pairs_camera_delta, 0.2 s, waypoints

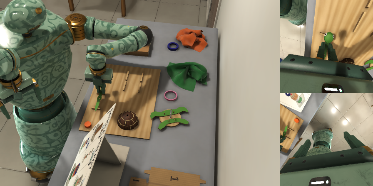R -407 46 1058, 0 67 74, -74 50 -45, 110. L -172 -12 1345, 0 67 74, 99 10 -9, 12. Base. Camera 1047, 0 -67 -74

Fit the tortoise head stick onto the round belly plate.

R: position x=+1 y=+0 z=+0 | L: position x=+40 y=-6 z=-24 rotation rx=+0.0 ry=-2.0 rz=-2.2 grip=-12 | base forward=+0 left=+0 turn_left=+0.0
